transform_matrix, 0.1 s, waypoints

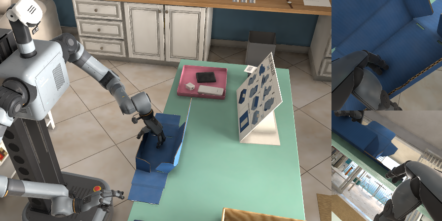R 449 -253 714, 75 28 -60, 55 24 80, 96, tips 17 -11 123, 29 105 124, 6 105 125, -13 41 67. L 523 52 816, -36 -4 -93, -93 -5 36, 84, tips 17 3 124, 28 -97 124, 6 -96 124, -13 -41 66. Base. Camera 912 -1077 1985, -20 74 -64, 97 25 -2
right matrix: -0.365 0.548 0.753 0.449 0.931 0.238 0.278 -0.253 -0.028 0.802 -0.597 0.714; gripper: 0.096; thumb: 0.017 -0.011 0.123; index: 0.029 0.105 0.124; middle: 0.006 0.105 0.125; ring: -0.013 0.041 0.067
left matrix: 0.062 -0.932 -0.358 0.523 -0.998 -0.052 -0.038 0.052 0.017 0.359 -0.933 0.816; gripper: 0.084; thumb: 0.017 0.003 0.124; index: 0.028 -0.097 0.124; middle: 0.006 -0.096 0.124; ring: -0.013 -0.041 0.066
base: 0.000 0.000 0.000

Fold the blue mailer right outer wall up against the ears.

right matrix: -0.366 0.572 0.734 0.489 0.930 0.241 0.276 -0.246 -0.019 0.784 -0.620 0.711; thumb: 0.016 -0.011 0.123; index: 0.029 0.104 0.124; middle: 0.006 0.104 0.125; ring: -0.013 0.040 0.068
left matrix: 0.059 -0.913 -0.403 0.523 -0.998 -0.047 -0.040 0.053 0.017 0.404 -0.914 0.800; gripper: 0.095; thumb: 0.017 0.004 0.124; index: 0.030 -0.112 0.120; middle: 0.006 -0.108 0.124; ring: -0.013 -0.041 0.065
base: 0.000 0.000 0.001
